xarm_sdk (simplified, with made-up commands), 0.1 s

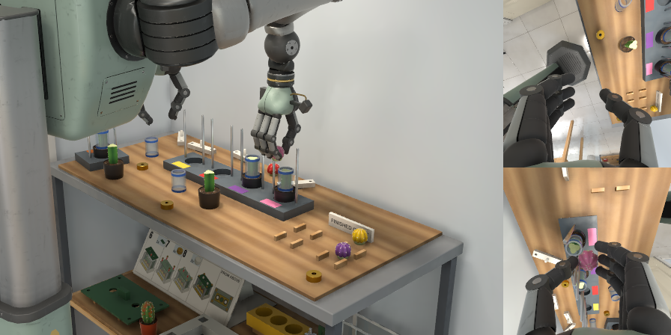R 558 -103 997, -5 -1 -100, -98 21 5, 30, tips 0 -23 144, 23 20 146, 0 25 147, -23 20 146. L 338 49 1109, -3 2 -100, 83 -56 -3, 38, tips 0 29 145, 23 -27 146, 0 -27 146, -23 -27 146. Base. Camera -799 -981 1578, 76 53 -36, 57 -82 1
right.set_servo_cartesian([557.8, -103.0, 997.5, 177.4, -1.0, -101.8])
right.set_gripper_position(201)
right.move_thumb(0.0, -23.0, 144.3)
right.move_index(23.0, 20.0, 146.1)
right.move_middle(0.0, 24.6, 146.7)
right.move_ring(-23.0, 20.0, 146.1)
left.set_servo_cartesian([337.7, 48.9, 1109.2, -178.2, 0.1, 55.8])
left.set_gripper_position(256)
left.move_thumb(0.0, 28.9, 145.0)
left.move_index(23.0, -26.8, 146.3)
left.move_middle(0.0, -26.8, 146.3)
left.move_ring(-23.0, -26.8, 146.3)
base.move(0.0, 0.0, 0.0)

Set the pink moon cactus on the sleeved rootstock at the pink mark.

right.set_servo_cartesian([583.7, -108.2, 986.1, 177.6, -1.0, -101.8])
right.set_gripper_position(100)
right.move_thumb(0.0, -19.8, 143.5)
right.move_index(23.0, 20.2, 145.3)
right.move_middle(0.0, 18.8, 145.5)
right.move_ring(-23.0, 20.3, 145.3)
left.set_servo_cartesian([337.7, 48.7, 1109.1, -178.2, 0.1, 55.8])
left.move_thumb(0.0, 28.8, 145.1)
left.move_index(23.0, -27.1, 146.4)
left.move_middle(0.0, -27.1, 146.4)
left.move_ring(-23.0, -27.1, 146.4)
base.move(0.0, -0.1, 0.0)
